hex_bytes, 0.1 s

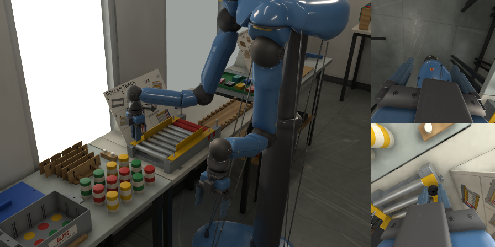R -220 990 1729, 1 100 0, -62 0 78, 23. L 102 934 1142, -11 99 -13, -77 0 63, 94. Base. Camera 1081, 1 47 88, 100 -2 0

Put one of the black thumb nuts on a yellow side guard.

8017FF819800800800FFF800800800800800800000800800800
